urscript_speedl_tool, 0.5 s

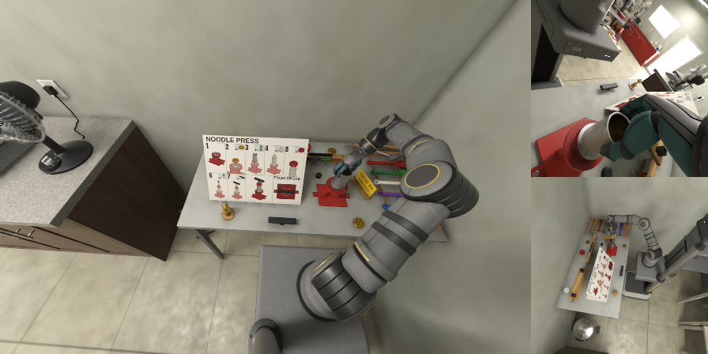R 313 557 424, 0 100 0, -95 0 -31, 44, tips 12 10 105, 18 67 105, 3 67 105. Base. Head 3 54. Camera 737, 0 81 59, 100 0 0

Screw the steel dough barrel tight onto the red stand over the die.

speedl(in_tool([-0.003, 0.002, -0.001, 0.00, 0.01, 2.14]), a=5)
rq_move(163)
set_thumb([0.000, 0.003, -0.002])
set_index([0.001, -0.003, 0.000])
set_middle([0.002, -0.005, -0.002])
set_base([0.000, 0.000, 0.000])
set_head([0.00, 0.00])
